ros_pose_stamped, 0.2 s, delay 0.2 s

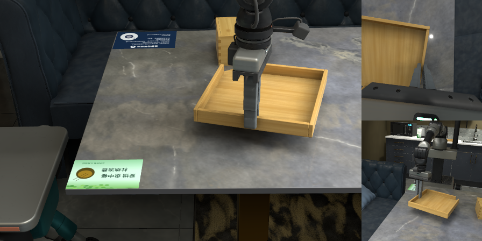R 705 -39 63, 0 0 -100, -27 -96 0, 8. Camera 636 -1042 693, -6 85 -53, 100 4 -4
pose: {position: {x: 0.7045, y: -0.0387, z: 0.0634}, orientation: {x: -0.990, y: 0.138, z: 0.002, w: 0.001}}
gripper: {position: 0.0077}

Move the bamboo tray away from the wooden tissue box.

pose: {position: {x: 0.7012, y: -0.0746, z: 0.0289}, orientation: {x: -0.978, y: 0.210, z: 0.000, w: 0.005}}
gripper: {position: 0.0005}
